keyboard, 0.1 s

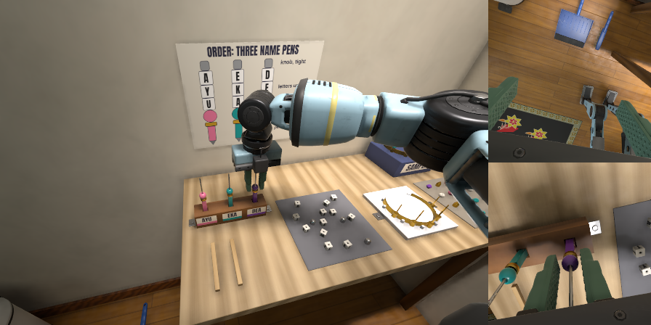R 29 357 387, 0 100 0, 97 0 23, 24. L -471 219 127, 0 100 0, 95 0 31, 110. Base. Head -18 36. Camera 464, 0 59 81, 100 0 0

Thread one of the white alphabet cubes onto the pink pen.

R> d4 r3 s13 x1
